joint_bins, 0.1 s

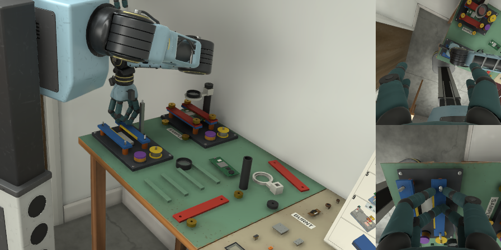R joints 70 12 -101 90 -110 78 -75, 389 14 59, -1 -3 -100, 93 -37 0, 11, tips 18 -12 131, 19 15 132, -19 9 131, -19 0 125. L joints 128 36 -97 104 -57 97 -22, 397 108 438, 0 0 -100, 0 -100 0, 112, tips 19 66 131, 19 -66 131, -19 -66 131, -19 66 131. Torso joints 755. Base. Camera -736 -825 759, 79 42 -45, 50 -86 8

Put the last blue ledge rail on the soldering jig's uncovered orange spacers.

128 128 128 128 128 128 128 0 127 120 131 128 138 133 128 138 133 128 119 132 128 128 128 128 128 128 128 255 128 128 128 128 128 128 128 128 128 128 128 128 128 128 128 128
